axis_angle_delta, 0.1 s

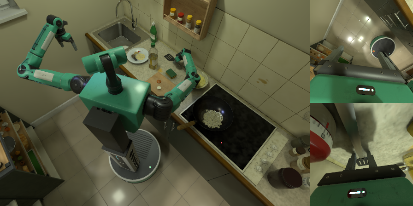R 837 -161 918, 27 43 -86, -84 55 1, 34. L 389 601 1237, 0 0 -100, 0 -100 0, 110. Base. Camera -346 -350 2084, 49 17 -86, 33 -95 0

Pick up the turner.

right position: 0.0 0.0 0.1; rotation: -0.83 -0.28 -0.49 0.1
left position: 0.0 0.0 0.0
base: 0.0 0.0 0.0
